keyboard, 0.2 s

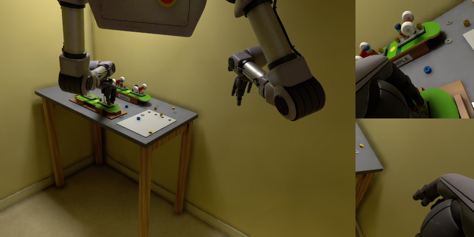R 286 342 979, 0 100 0, 9 0 100, 96, tips 15 -12 123, 26 105 124, 5 106 125, -16 106 122, -40 102 103. L -319 501 1211, 0 100 0, -32 0 -95, 8, tips 15 -33 125, 21 -57 126, 5 -56 126, -11 -40 66, -27 -37 59. Base. Camera 1348, 4 43 90, 100 -8 0

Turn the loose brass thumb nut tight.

L> f1 e22 x8 thumb 1 -12 -4 index -1 5 -2 middle 0 1 -3 ring 0 0 -2 little 0 0 -2
